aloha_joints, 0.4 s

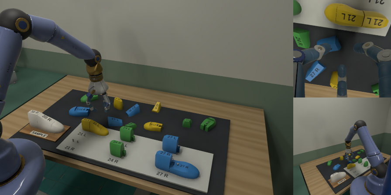R joints 3 32 -15 100 4 48 -86, 514 -137 113, -2 -8 -100, 38 92 -8, 49, tips 0 -32 146, 28 16 147, -28 16 147. Torso joints 564. Base. Camera -279 -655 731, 80 29 -52, 34 -94 0
[0.058, 0.564, -0.255, 1.752, 0.074, 0.836, -1.505, 0.34, 0.000, -0.032, 0.146, 0.028, 0.016, 0.147, -0.028, 0.016, 0.147, 0.564, 0.000, 0.000, 0.000]

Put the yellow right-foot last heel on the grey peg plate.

[0.039, 0.892, -0.342, 1.164, 0.266, 1.141, -0.873, 0.34, 0.000, -0.032, 0.146, 0.028, 0.016, 0.147, -0.028, 0.016, 0.147, 0.564, 0.000, 0.000, 0.000]
